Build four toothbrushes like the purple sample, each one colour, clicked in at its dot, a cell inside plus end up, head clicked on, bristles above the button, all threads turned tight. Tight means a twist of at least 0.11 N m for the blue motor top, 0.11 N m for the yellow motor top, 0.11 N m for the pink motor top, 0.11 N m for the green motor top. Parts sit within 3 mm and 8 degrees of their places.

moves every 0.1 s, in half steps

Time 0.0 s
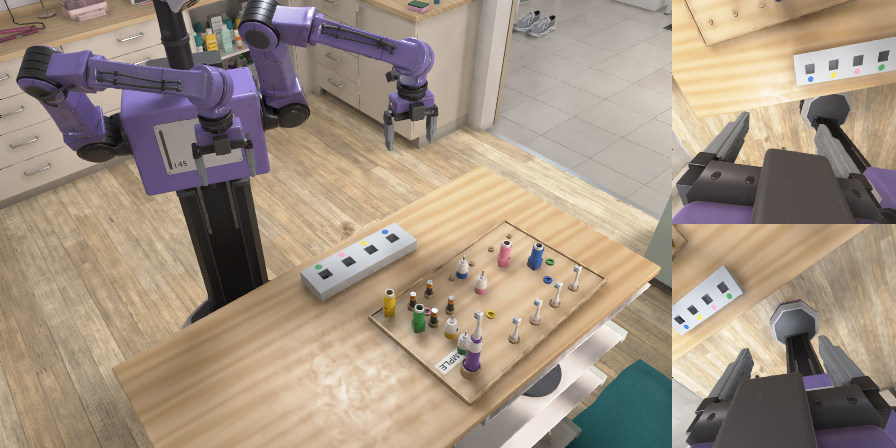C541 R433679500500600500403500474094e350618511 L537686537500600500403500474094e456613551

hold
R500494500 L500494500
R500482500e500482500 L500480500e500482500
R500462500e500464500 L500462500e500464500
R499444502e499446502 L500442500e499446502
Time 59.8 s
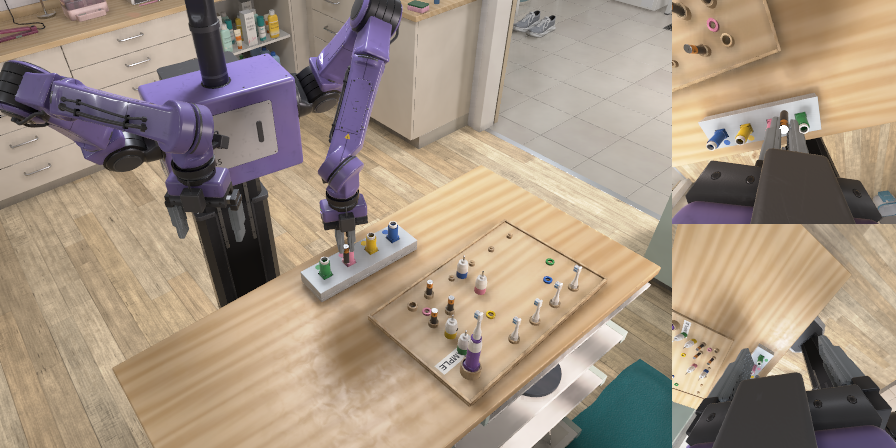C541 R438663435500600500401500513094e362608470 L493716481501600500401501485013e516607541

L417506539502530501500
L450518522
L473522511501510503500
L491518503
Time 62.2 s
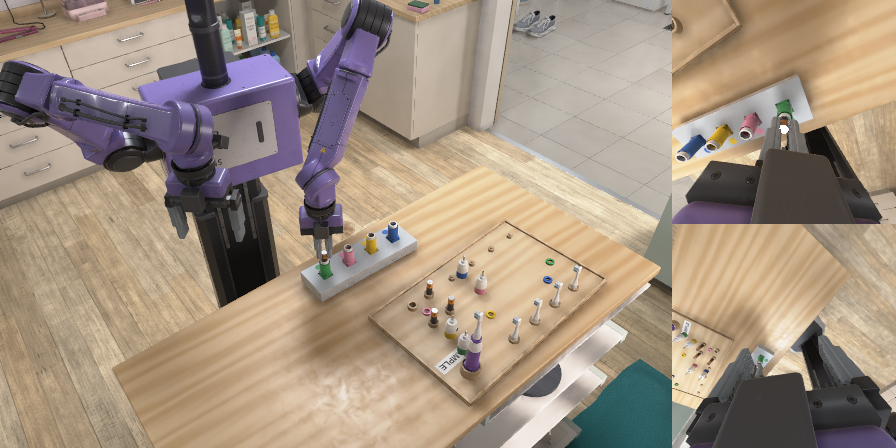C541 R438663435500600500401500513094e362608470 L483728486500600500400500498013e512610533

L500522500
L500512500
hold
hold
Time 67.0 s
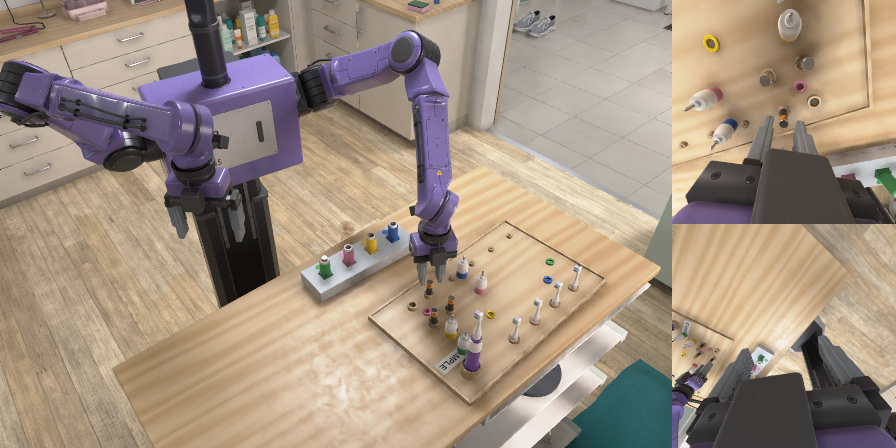C541 R438663435500600500401500513094e362608470 L544737471500600500401500485031e537631538

L502526501e504514491
L500520500e503512492
hold
hold
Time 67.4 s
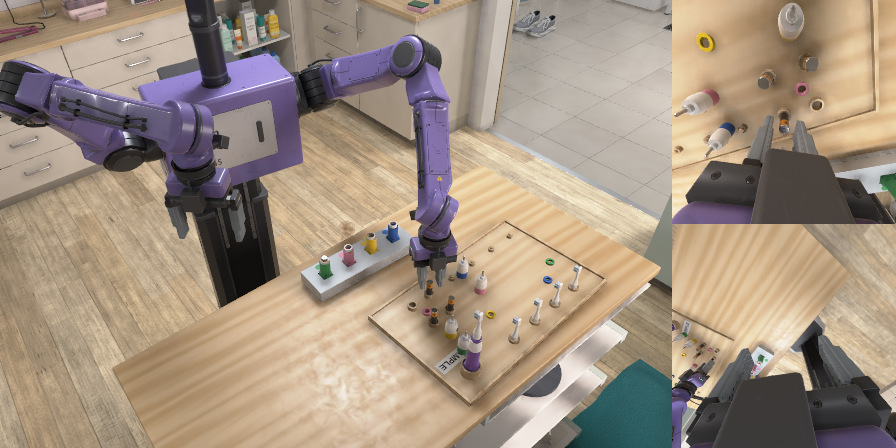C541 R438663435500600500401500513094e362608470 L544740471500600500401500486031e538633537

L500500500500500500469
hold
hold
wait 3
L499482502
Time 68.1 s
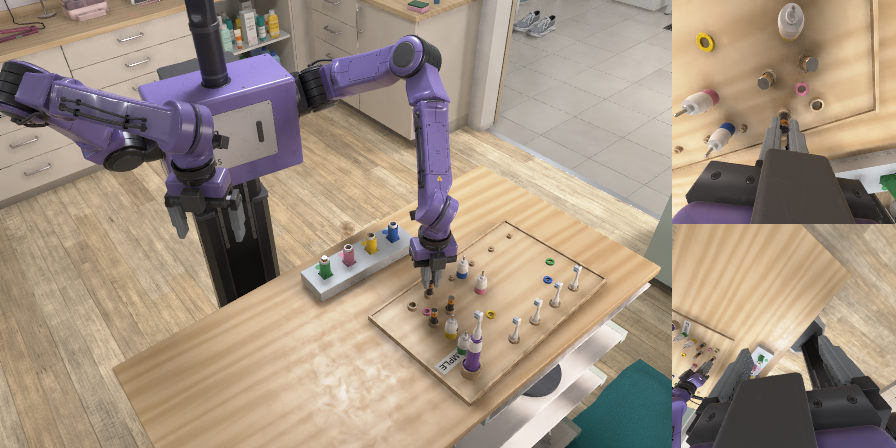C541 R438663435500600500401500513094e362608470 L544740471500600500401500486013e538633537

L493464503
L476444511500498500500
L453436524
L423434540501496498500
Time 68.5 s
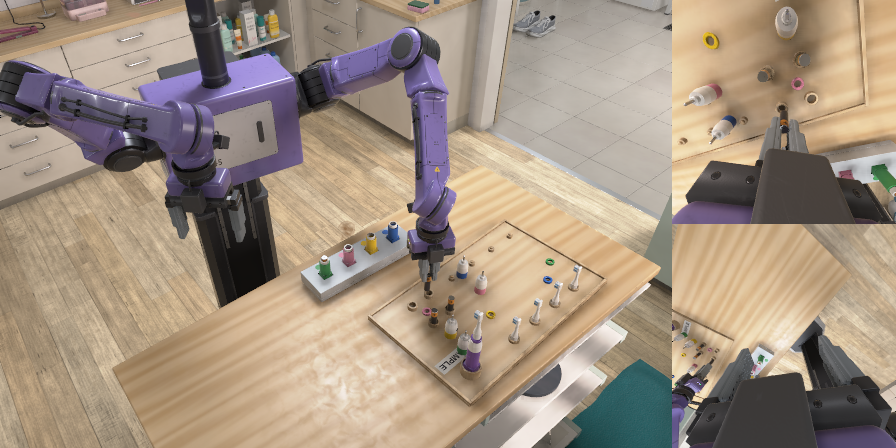C541 R438663435500600500401500513094e362608470 L541733472500600499401500485013e537628540

L400438554e469430544
L383440562502494501500
L378444565
L374444568502494501500
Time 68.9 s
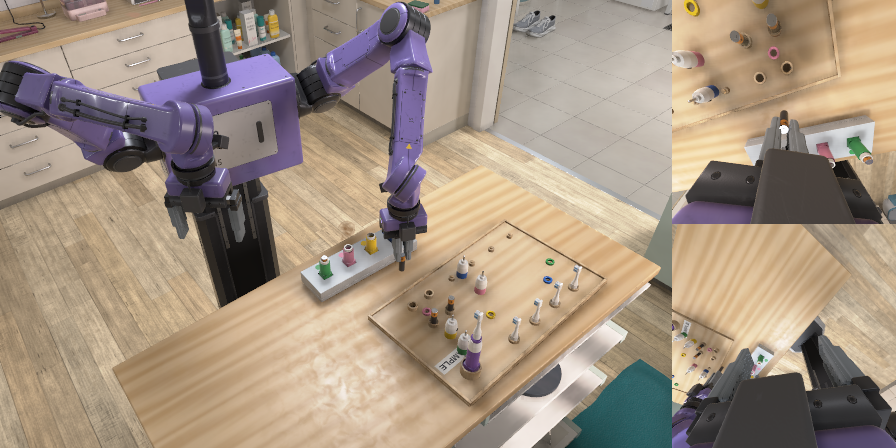C541 R438663435500600500401500513094e362608470 L526724480501600499402500483013e531617547

L374448568
L374456568502494501500e447440537
L380468565e451452530
L399490555502496501500e461466515
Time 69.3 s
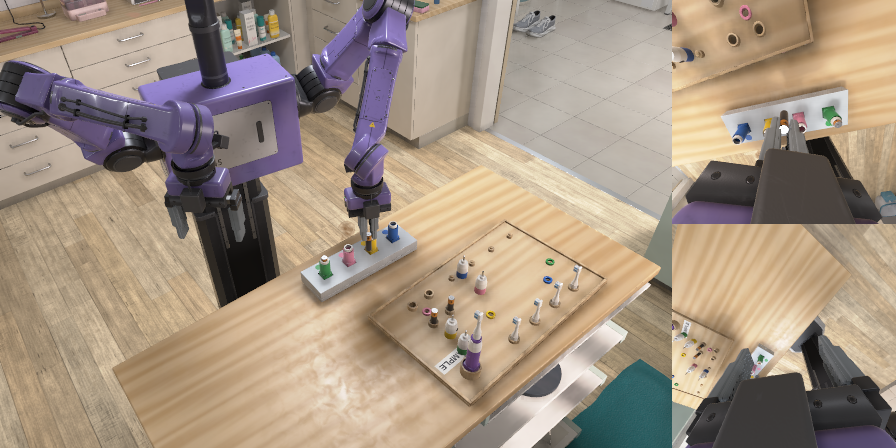C541 R438663435500600500401500513094e362608470 L507717490501600499402501480013e523607553

L425508541e468478498
L454520527502498501500
L477522513
L489516505
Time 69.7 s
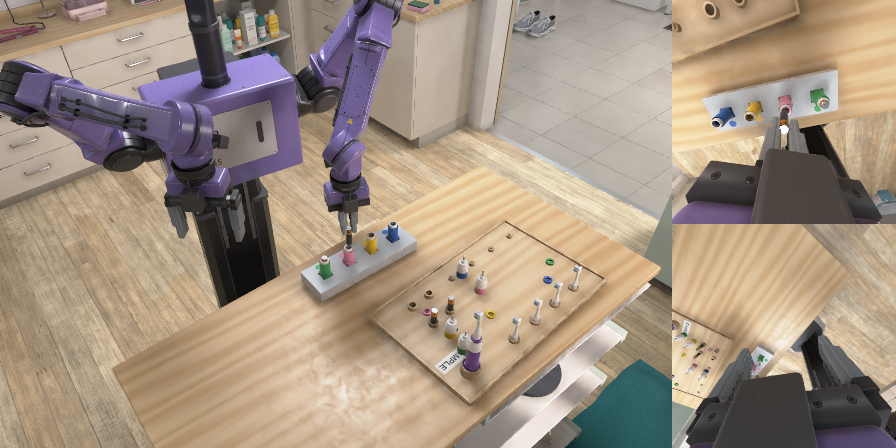C541 R438663435500600500401500513094e362608470 L498718496501600500402501479013e519604552

L497510501
hold
hold
hold
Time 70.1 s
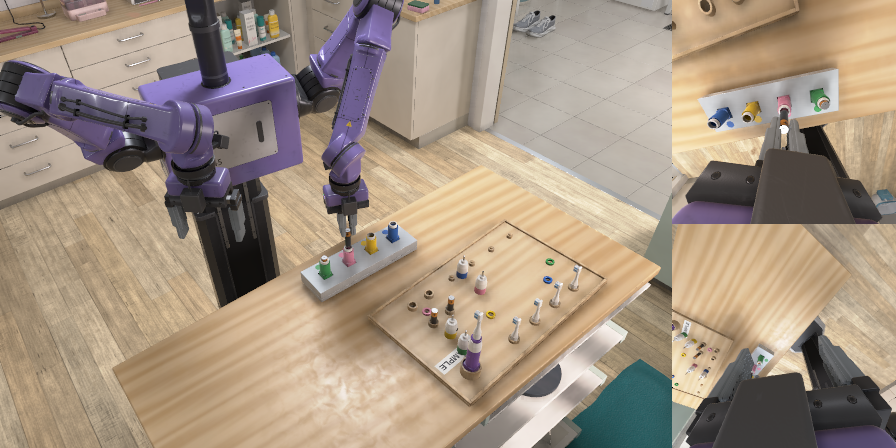C541 R438663435500600500401500513094e362608470 L497719496500600500402500479013e519605551

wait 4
L500502500
L500506500
L500510500
L500518500
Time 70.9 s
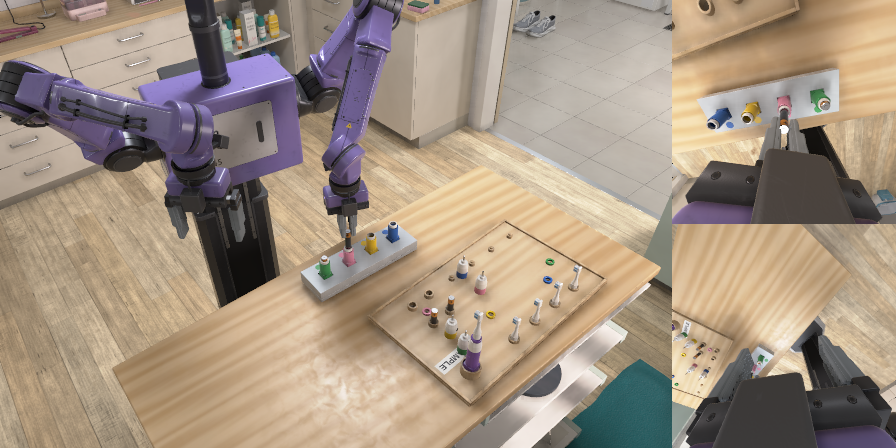C541 R438663435500600500401500513094e362608470 L497720496500600500402500479013e519605550

L500526500
L500536500
L500542500
L500544500
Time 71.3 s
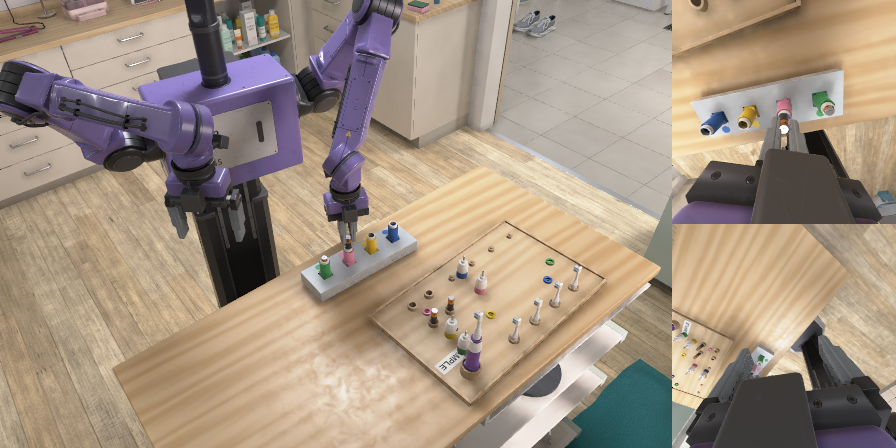C541 R438663435500600500401500513094e362608470 L497726496500600500402500479013e518606546

L500540500
L500532500
L499522502
hold
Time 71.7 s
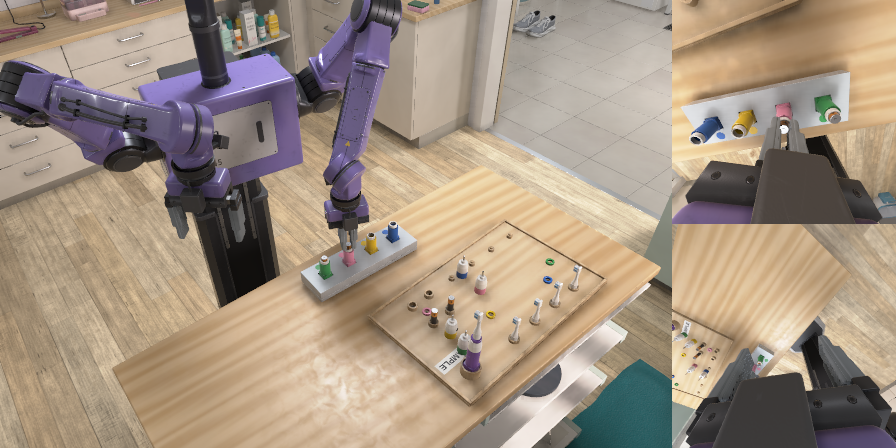C541 R438663435500600500401500513094e362608470 L497731496500600500402500479013e517608541

hold
hold
L500500500
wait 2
L500500500500500500515
hold
